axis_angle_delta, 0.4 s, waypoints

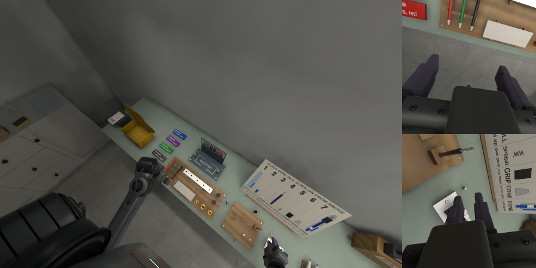R 305 -345 93, 60 -6 -80, 78 -19 60, 20. L 234 314 211, 0 0 -100, 0 -100 0, 94. Base. Camera 216 37 970, 42 28 -86, 55 -84 0

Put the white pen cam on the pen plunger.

right position: 2.0 -0.3 -1.7; rotation: 0.46 0.43 -0.78 33.0
left position: 0.0 0.0 0.0
base: 0.0 0.0 0.0
